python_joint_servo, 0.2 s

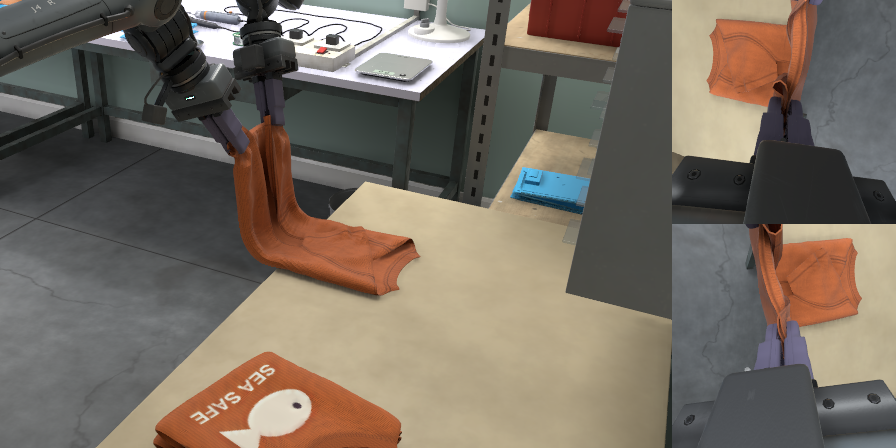R joints 53 41 -65 125 -74 -36 61, 425 -64 939, 35 37 -86, 93 -1 37, 7. L joints 46 36 -56 123 -81 -39 60, 425 53 940, 35 -38 -86, -93 0 -37, 8. Torso joints 432. Base. Camera 964 -964 1366, -34 81 -47, 92 40 4
right.servo_j([0.932, 0.710, -1.128, 2.173, -1.293, -0.627, 1.066])
right.gripper.move(0.007)
left.servo_j([0.809, 0.623, -0.972, 2.147, -1.417, -0.683, 1.039])
left.gripper.move(0.008)
torso.move(0.432)
base.move(0.000, 0.000, 0.000)

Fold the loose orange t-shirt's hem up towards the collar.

right.servo_j([0.994, 0.700, -1.150, 2.116, -1.303, -0.540, 1.080])
right.gripper.move(0.008)
left.servo_j([0.874, 0.617, -0.996, 2.086, -1.418, -0.599, 1.049])
